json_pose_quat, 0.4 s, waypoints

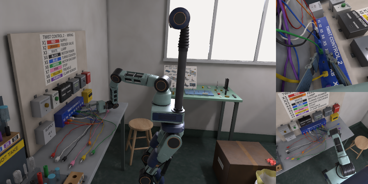R 667 -80 77, 77 64 0, 0 0 100, 27. Base. Camera 44 1430 744, 11 -95 -30, -99 -12 2
{"arm": {"position": [0.667, -0.080, 0.077], "rotation": [0.301, 0.299, 0.641, 0.640], "gripper": 0.027}, "base": [0.000, 0.000, 0.000]}

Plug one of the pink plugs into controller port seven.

{"arm": {"position": [0.632, -0.085, 0.132], "rotation": [0.283, 0.245, 0.690, 0.620]}}
